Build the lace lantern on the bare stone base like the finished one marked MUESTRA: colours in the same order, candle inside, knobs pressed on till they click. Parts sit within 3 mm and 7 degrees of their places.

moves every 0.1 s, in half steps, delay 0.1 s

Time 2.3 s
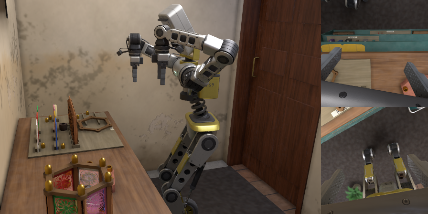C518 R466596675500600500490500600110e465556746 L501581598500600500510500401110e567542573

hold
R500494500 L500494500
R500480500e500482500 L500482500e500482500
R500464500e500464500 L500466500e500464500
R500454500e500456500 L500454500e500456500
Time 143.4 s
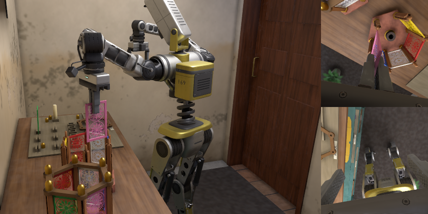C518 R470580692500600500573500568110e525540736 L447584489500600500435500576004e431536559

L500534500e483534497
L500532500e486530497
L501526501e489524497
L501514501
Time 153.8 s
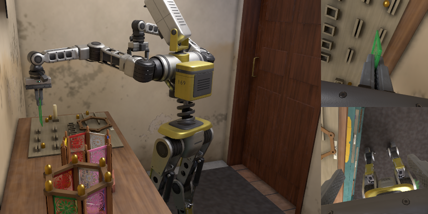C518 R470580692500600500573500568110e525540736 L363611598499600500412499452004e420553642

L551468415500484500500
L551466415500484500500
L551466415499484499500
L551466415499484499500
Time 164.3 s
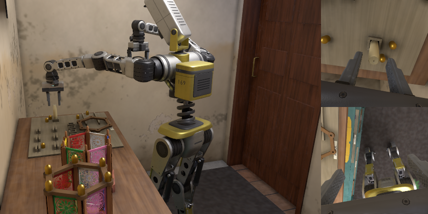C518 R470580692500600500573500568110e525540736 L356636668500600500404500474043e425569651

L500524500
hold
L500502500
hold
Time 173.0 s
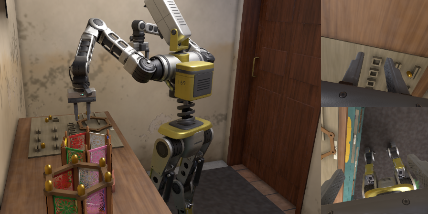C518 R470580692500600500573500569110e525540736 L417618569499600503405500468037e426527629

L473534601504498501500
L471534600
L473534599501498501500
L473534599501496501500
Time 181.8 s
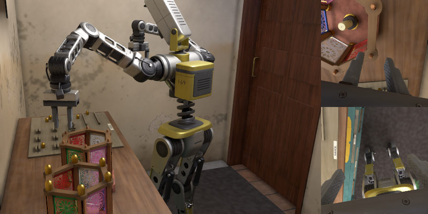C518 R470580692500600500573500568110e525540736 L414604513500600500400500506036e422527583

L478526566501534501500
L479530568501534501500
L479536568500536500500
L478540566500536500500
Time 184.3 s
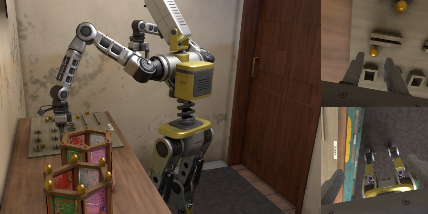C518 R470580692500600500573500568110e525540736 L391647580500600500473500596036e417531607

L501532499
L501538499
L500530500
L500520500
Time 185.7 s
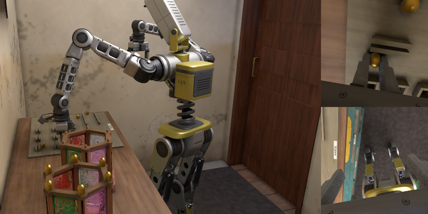C518 R470580692500600500573500568110e525540736 L392656579500600500473500596017e414537603

L501462496
L512438480
L522422459
L531424440
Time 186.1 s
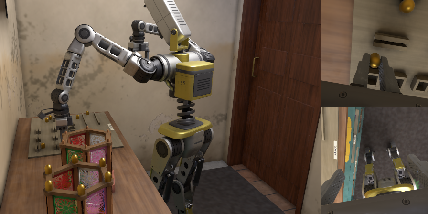C518 R470580692500600500573500568110e525540736 L393645576500600500473500596017e419527604

L538434424
L540440417
L541440416
L542440417
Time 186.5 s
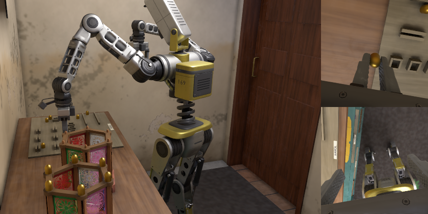C518 R470580692500600500573500569110e525540736 L402630559500600501473499596017e426519597

L541440419
L540442417
L541442416e509496480
L542446414e495508486
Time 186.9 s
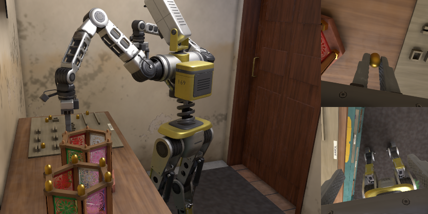C518 R470580692500600500573500568110e525540736 L411617541500600501473499596017e431515591

L544450413e485520481
L545458409e482526467
L545466406e481536454
L548476403e477550444
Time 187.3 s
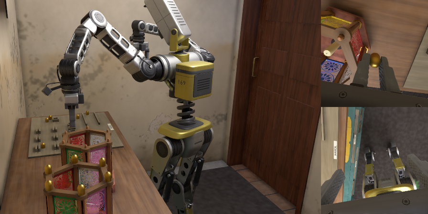C518 R470580692500600500573500568110e525540736 L421606521500600500473500596017e428520583

L550484402e476562435
L548488400e483570425
L548490400499500501500e493580421
L545492409e503584422
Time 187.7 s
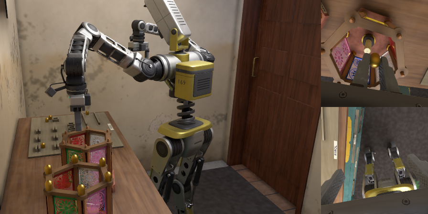C518 R470580692500600500573500568110e525540736 L433602497500600501473499596017e424536567

L542494417e513588424
L531504440e514578439
L519518465e509562461
L510514482e505538482
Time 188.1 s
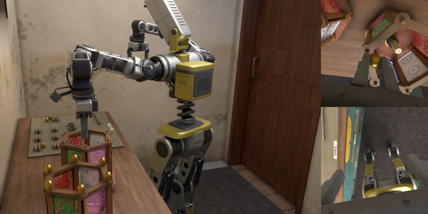C518 R470579692500600500573500569110e525540736 L440603484500600501473499596017e427553554

hold
hold
hold
L501510499
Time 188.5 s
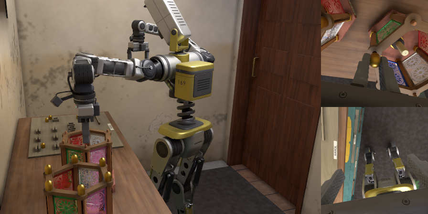C518 R470580692500600500573500568110e525540736 L440604483500600500473500596017e427555553

L501520499
L503522500e497514497
L503520500e496516501
L500512500
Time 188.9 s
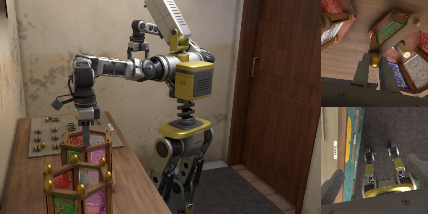C518 R470579692500600500573500569110e525540736 L441608483500600500473500596017e426557553

L500504500
L500504500
hold
L500504500500500500512
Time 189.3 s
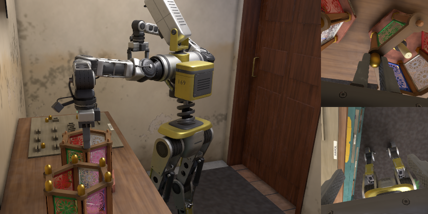C518 R470580692500600500573500568110e525540736 L441609483500600500473500596017e426557553

hold
hold
hold
L499498501
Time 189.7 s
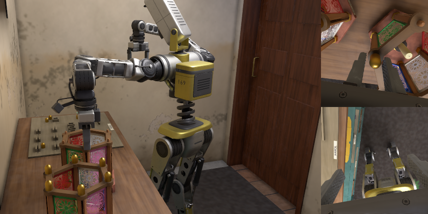C518 R470580692500600500573500568110e525540736 L441609483500600500473500596029e426557553

L497486500
L496474499
L497472500
L497476500
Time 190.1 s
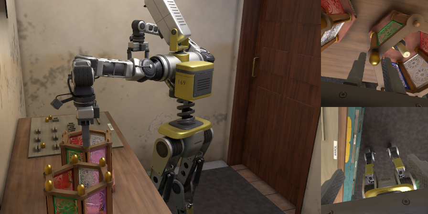C518 R470580692500600500573500568110e525540736 L440605483500600500473500596029e427557553

L497484500
L499490499
hold
hold
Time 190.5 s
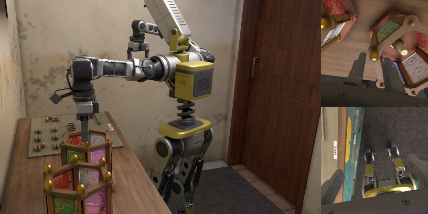C518 R470580692500600500573500568110e525540736 L440602482500600500473500596029e427557553

hold
L501500501500500500471
hold
hold
hold
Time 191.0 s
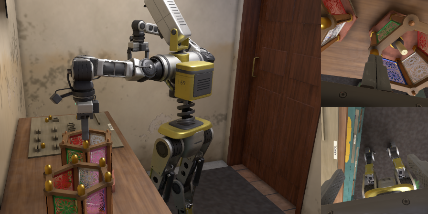C518 R470580692500600500573500568110e525540736 L440602483500600500473500596000e427557553

L499504499
L499512499
L500520500
L500526500
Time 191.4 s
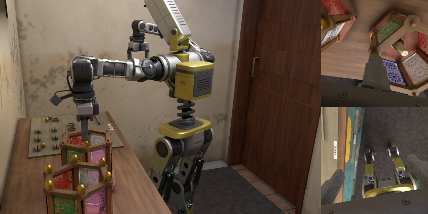C518 R470580692500600500573500568110e525540736 L440603482500600499473501596000e427557553

L499538499
L499546496
L499550496
L499552496
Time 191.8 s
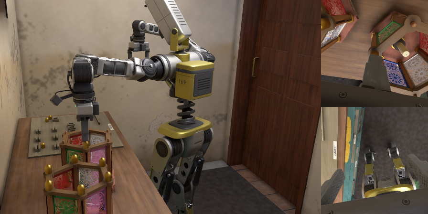C518 R471580693500600500573500568110e525540736 L440604483500600497474503596000e426556554

hold
hold
L500546497
L499534499
L499522499507498502500
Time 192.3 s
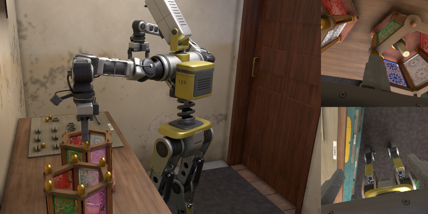C518 R471580693500600500573500568110e525540736 L440604483500600498474502596000e426556554

L500510500
L501504499
hold
hold
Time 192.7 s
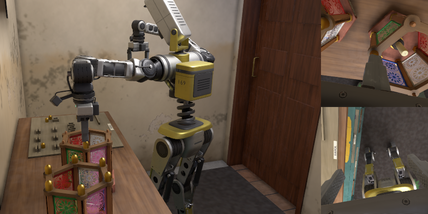C518 R470579692500600500573500568110e525540736 L440604483500600500473500596000e427558553

L500504500
hold
L500514497
L500532497
L499548496
L499560496
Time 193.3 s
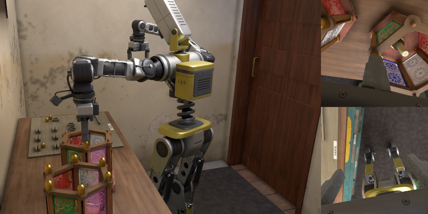C518 R471580693500600500573500569110e525540736 L440604483500600498473502596000e426557553

L497568494
L499570496
hold
hold
